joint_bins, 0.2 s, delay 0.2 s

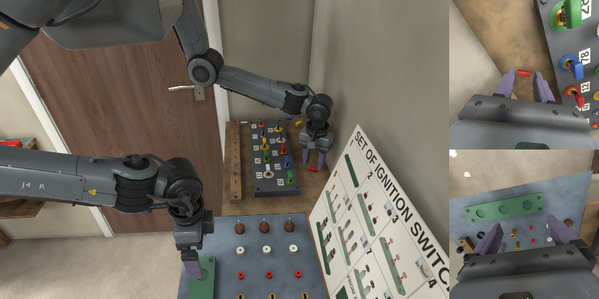R joints -58 16 -7 128 -5 -69 22, 90 -236 108, 0 0 -100, 0 100 0, 94. L joints 6 1 -15 70 -9 -76 80, 434 145 18, 0 0 -100, -83 56 0, 40. Torso joints 681. Base. Camera 211 -603 652, -8 80 -59, 99 2 -10

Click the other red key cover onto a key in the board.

128 128 128 128 128 128 128 255 132 128 126 114 130 138 127 109 128 128 128 128
